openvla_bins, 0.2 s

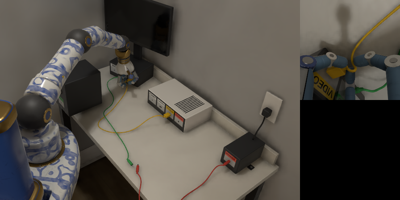R -120 -85 1693, 4 71 70, -99 -6 12, 14, tips 0 -14 133, 14 8 134, -14 8 134. Base. Camera 1000, 4 -79 -61

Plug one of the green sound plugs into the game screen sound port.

128 127 128 128 128 128 34 128 126 128 129 129 128 127 128 126 128 128 128
